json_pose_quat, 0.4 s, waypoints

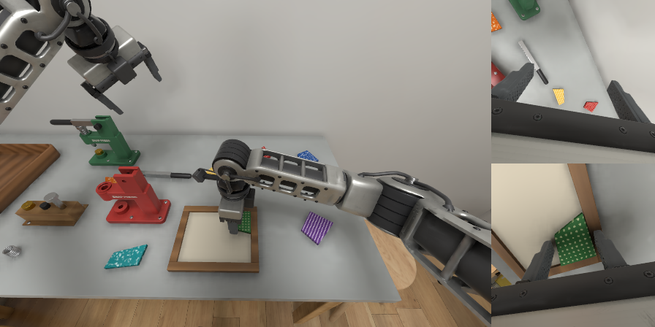R 372 45 34, 1 0 -100, 100 -8 1, 61. L 540 287 289, 51 7 -86, 70 -61 37, 110. Base. Head 3 45. Camera 121 5 483, 71 4 -70, 6 -100 0
{"right": {"position": [0.372, 0.045, 0.034], "rotation": [0.002, 0.735, 0.678, 0.003], "gripper": 0.061}, "left": {"position": [0.540, 0.287, 0.289], "rotation": [0.088, 0.862, 0.432, 0.251], "gripper": 0.110}, "base": [0.000, 0.000, 0.000], "head": [0.061, 0.782]}

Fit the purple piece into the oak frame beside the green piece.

{"right": {"position": [0.371, 0.016, 0.060], "rotation": [0.013, 0.691, 0.722, 0.043], "gripper": 0.076}}
